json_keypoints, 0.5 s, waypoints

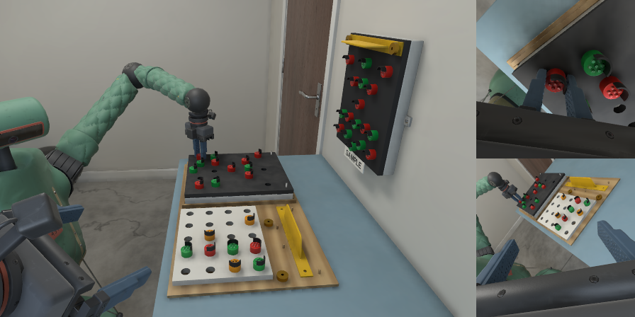R 492 -568 311, 43 81 -40, 73 -57 -37, 110. L 590 237 70, 0 0 -100, 64 -77 0, 26. Base. Camera 617 -887 561, 9 91 -41, 99 -10 1
{"right": {"points": [440.3, -665.2, 358.8, 444.1, -530.9, 335.2, 539.2, -605.0, 286.5]}, "left": {"points": [589.5, 237.0, 189.6, 605.0, 219.6, 69.6, 575.1, 255.1, 69.6]}, "base": [0.0, 0.0, 0.000]}

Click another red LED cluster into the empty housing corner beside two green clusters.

{"right": {"points": [440.9, -665.0, 358.4, 444.7, -530.7, 334.7, 539.7, -604.9, 286.0]}, "left": {"points": [588.9, 236.9, 174.0, 600.6, 223.3, 54.1, 578.5, 249.6, 53.9]}, "base": [0.0, -0.1, 0.000]}
